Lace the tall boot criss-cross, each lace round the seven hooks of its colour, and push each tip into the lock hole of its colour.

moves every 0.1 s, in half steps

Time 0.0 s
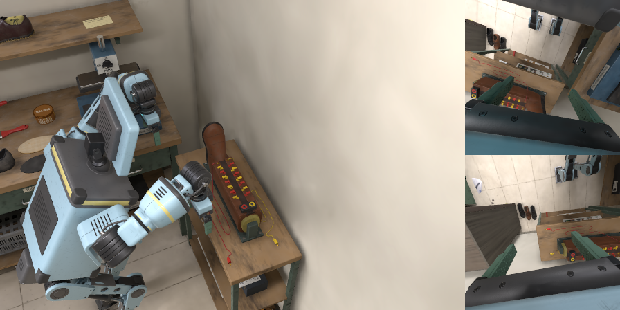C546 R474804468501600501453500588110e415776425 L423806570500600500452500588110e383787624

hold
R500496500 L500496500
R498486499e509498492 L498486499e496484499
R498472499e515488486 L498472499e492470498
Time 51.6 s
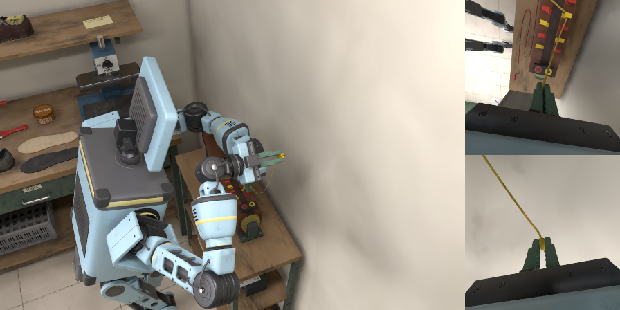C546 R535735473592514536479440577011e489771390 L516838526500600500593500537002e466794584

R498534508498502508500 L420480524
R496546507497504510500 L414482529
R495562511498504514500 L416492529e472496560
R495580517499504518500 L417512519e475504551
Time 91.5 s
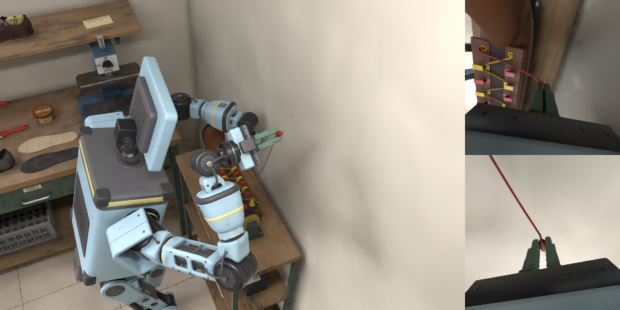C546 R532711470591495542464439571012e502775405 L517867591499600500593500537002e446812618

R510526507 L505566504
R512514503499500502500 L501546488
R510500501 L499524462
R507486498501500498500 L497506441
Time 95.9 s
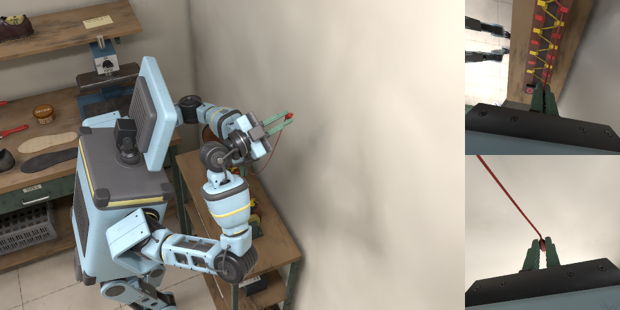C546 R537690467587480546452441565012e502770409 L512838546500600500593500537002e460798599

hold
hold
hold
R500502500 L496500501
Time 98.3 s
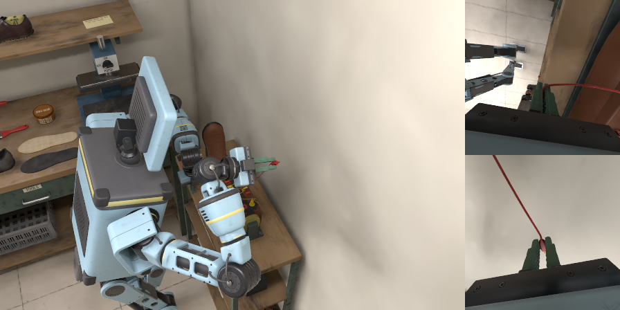C546 R532748479592523533486440579012e504784404 L460878554500600500593500537002e433820627

R505472491500500494500 L560500438
R505464489500498492500 L570498439
R505458489503496490500 L569498450
R504450487505496491500 L563494462
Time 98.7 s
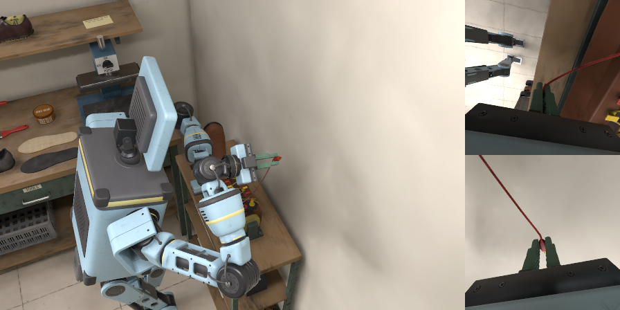C546 R534740476592517535481440578012e504783404 L475878542500600501593500537002e446820615

R504448487505496491500 L543478475
R503448488505496489500 L524456488
R504444487505496489500 L519430499
R504442487505496489500 L521414508
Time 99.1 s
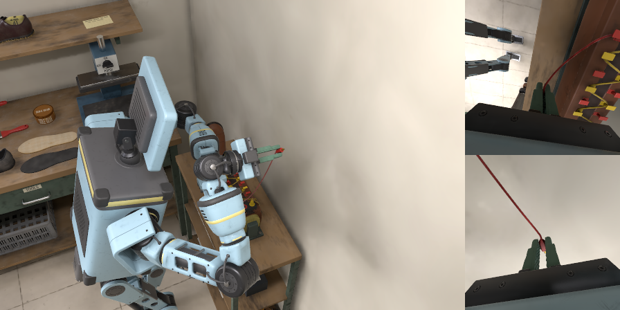C546 R535728473592509538474439575012e503781403 L481866540500600500593499538002e451816611

R506444485505498489500e497490497 L528412519
R506448487505498489500e495488496 L537418530
R505456489505496491500 L548434535
R503466490504496493500 L557450540
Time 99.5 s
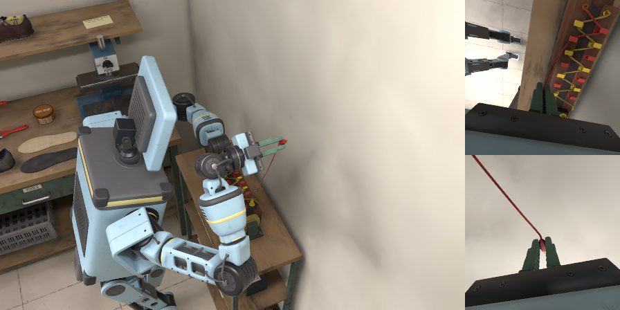C546 R536717470591501541468439572012e502778403 L490850546500600500593500538002e451805612

R504482495 L567466543
R501492496501500498500 L577476550e505478497
R499510502500502500500 L580492555e506486495
R498528506499502504500 L576508560e506498495
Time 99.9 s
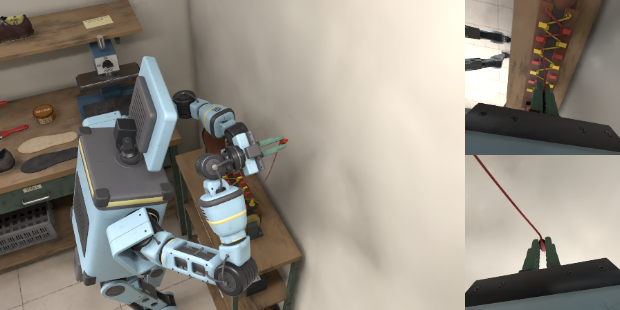C546 R536717470591500541468438572012e502778403 L507847558499600501593500538002e452802611

R495544509495504509500 L571522563499500498500e503506497
R494560513492504512500 L562536564e501512496
R493572517492504514500 L553548568
R494582519491506516500 L543560567
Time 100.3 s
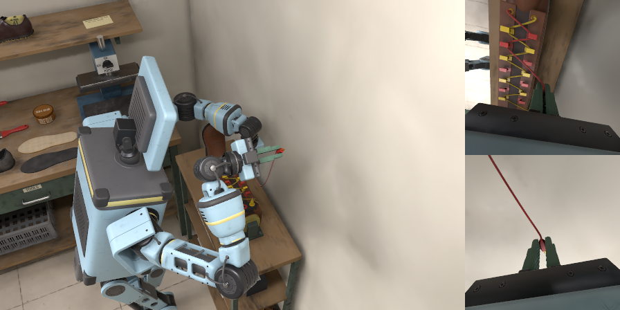C546 R534731473592510537476440576012e502781402 L519855572500600500593500538002e453804610

R495574517494506515500 L532576555
R494560515495504511500e501508498 L523582542
R495544509495502509500 L512584524
R497526503498502506500 L504576507
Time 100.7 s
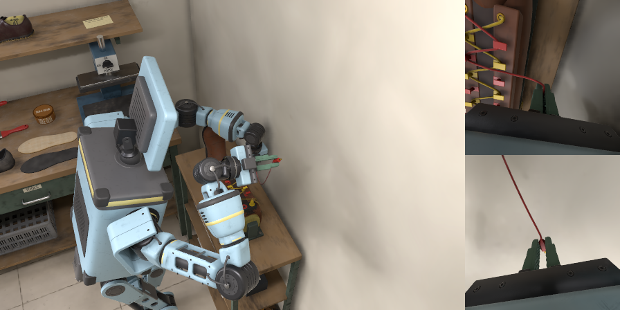C546 R533743476592519534483441579012e503783402 L523872580500600500593500537002e453812609

R499512502 L503552488
R501502502 L505528470
R501490498 L501510448
R502480494501498496500 L493502431e517498478
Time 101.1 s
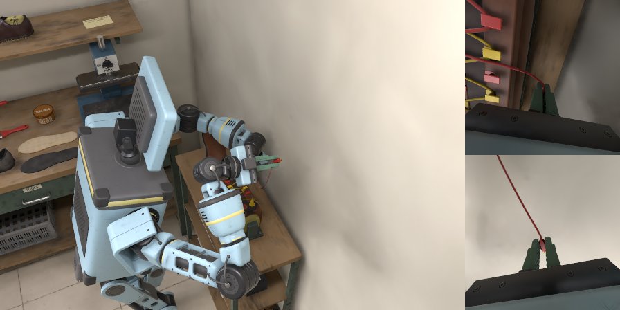C546 R534742476592519534483441579012e503783403 L524878572500600500593500537002e454816606

R502474492502498494500 L491494433
R502468492502498492500 L490486449
R502458492505496491500 L491460472
R505450491505496491500 L487436488
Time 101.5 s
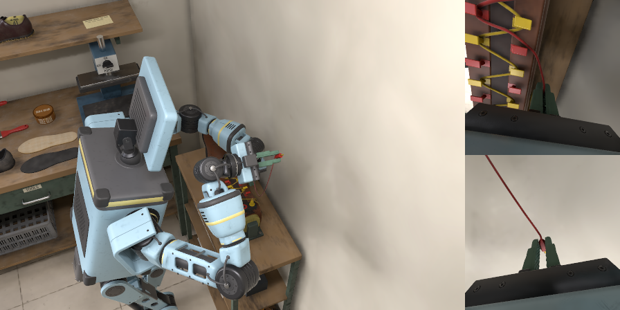C546 R534735474592513537478440577012e503782403 L522872562501600500593499537002e457814603

R504446487505496491500 L473428494
R504444487505496489500 L457436491
R506428485508496486500e494482498 L451454488
R507418483509494484500 L458474488501500502524
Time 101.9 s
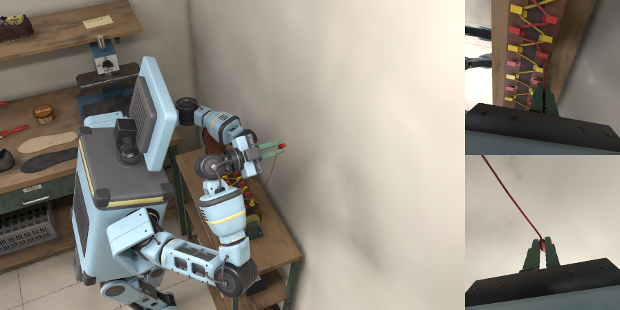C546 R535720471592503540470439573012e502779403 L513860560501600500593499538003e454809608

R504446487505496489500 L475490493
R502480494
hold
L501500498
